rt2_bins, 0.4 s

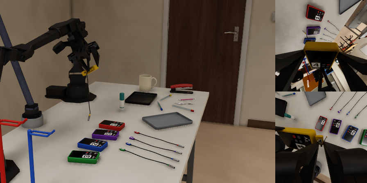R 284 -32 295, 16 25 -96, 30 -93 -19, 10. L 265 71 277, 50 -53 -68, 85 18 49, 65. Camera 744 -1435 611, -16 95 -27, 98 17 2

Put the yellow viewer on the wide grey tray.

0 127 130 132 116 126 122 255 128 128 128 126 131 130 27
